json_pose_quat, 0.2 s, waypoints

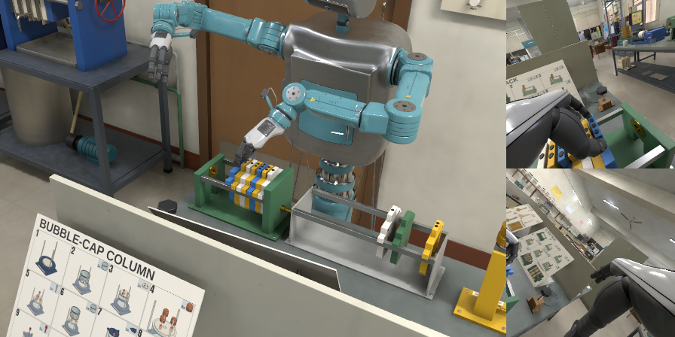R 560 -325 352, 42 23 -88, 77 42 48, 96, tips 15 -12 123, 21 106 124, 4 106 125. L 546 -54 175, 8 -41 -91, -100 -4 -7, 24, tips 17 -21 124, 15 -75 125, 7 -45 63. Base. Camera 1632 666 961, -72 -45 -53, -55 84 2
{"right": {"position": [0.560, -0.325, 0.352], "rotation": [0.125, 0.493, 0.834, 0.213], "gripper": 0.096, "thumb": [0.015, -0.012, 0.123], "index": [0.021, 0.106, 0.124], "middle": [0.004, 0.106, 0.125]}, "left": {"position": [0.546, -0.054, 0.175], "rotation": [0.124, 0.699, -0.682, 0.176], "gripper": 0.024, "thumb": [0.017, -0.021, 0.124], "index": [0.015, -0.075, 0.125], "middle": [0.007, -0.045, 0.063]}, "base": [0.000, 0.000, 0.000]}

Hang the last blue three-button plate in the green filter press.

{"right": {"position": [0.560, -0.325, 0.351]}, "left": {"position": [0.546, -0.052, 0.166], "rotation": [0.123, 0.699, -0.682, 0.176], "gripper": 0.009, "thumb": [0.017, -0.033, 0.121], "index": [0.017, -0.063, 0.123], "middle": [0.007, -0.044, 0.063]}}
